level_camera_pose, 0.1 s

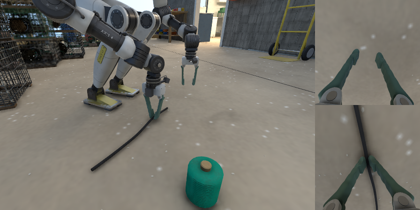R -20 375 641, 0 100 0, 85 0 -53, 8. L 198 316 962, 0 100 0, -100 0 9, 50. Camera 402, -1 44 90, 100 1 0
R495594410500600500585500447008 L549579490500600500400500509050

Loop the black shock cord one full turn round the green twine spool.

R503594421500600500583500444000 L550579490
